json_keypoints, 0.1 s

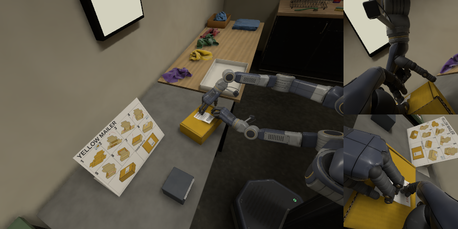R 643 -18 94, 14 -6 -99, 25 97 -3, 96, tips 15 -12 123, 24 106 124, 6 107 125, -10 40 66, -22 39 59. L 587 0 99, 82 0 -57, -57 0 -82, 13, tips 15 -33 124, 23 -61 125, 6 -61 125, -10 -40 66, -21 -39 60. Base. Camera 264 634 834, 52 -46 -72, -72 -69 -8
{"right": {"points": [626.1, -10.7, 212.1, 628.8, -74.3, 95.0, 657.3, 38.1, 92.1], "thumb": [14.9, -12.1, 122.8], "index": [23.6, 105.8, 123.9], "middle": [6.2, 106.7, 125.1], "ring": [-10.2, 40.2, 66.0], "little": [-21.7, 39.4, 59.2]}, "left": {"points": [488.1, -0.5, 168.1, 577.1, 0.0, 85.9, 596.0, 0.1, 113.0], "thumb": [15.4, -32.9, 124.4], "index": [23.3, -61.1, 125.3], "middle": [6.1, -60.7, 124.7], "ring": [-9.9, -40.3, 66.2], "little": [-21.5, -39.4, 59.6]}, "base": [0.0, 0.0, 0.000]}

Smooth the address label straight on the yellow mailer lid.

{"right": {"points": [628.0, -8.0, 201.4, 628.2, -76.2, 86.8, 656.7, 36.0, 78.9], "thumb": [14.9, -12.6, 122.7], "index": [23.7, 105.1, 123.8], "middle": [6.3, 107.6, 125.8], "little": [-21.7, 39.6, 59.2]}, "left": {"points": [489.1, 3.0, 166.6, 577.8, 3.6, 84.1, 597.1, 3.6, 111.6], "thumb": [15.8, -32.8, 124.6], "middle": [5.9, -60.0, 124.5], "ring": [-10.0, -40.4, 65.6], "little": [-21.3, -39.3, 59.7]}}
